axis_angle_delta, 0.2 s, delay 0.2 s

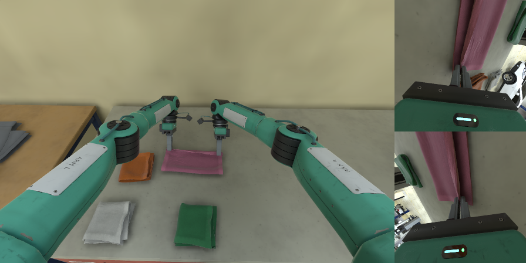R 635 -102 825, -62 3 -79, 79 -4 -62, 4. L 663 130 827, -62 2 -79, -79 5 62, 4. Base. Head 0 46. Camera 139 -1 1482, 69 0 -72, 0 -100 0

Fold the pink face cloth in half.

right position: -0.1 0.0 0.0; rotation: -0.65 0.59 0.48 0.1; gripper: 0.2
left position: 0.0 0.1 0.0; rotation: 0.02 1.00 -0.04 0.5; gripper: 0.3
base: 0.0 0.0 0.0
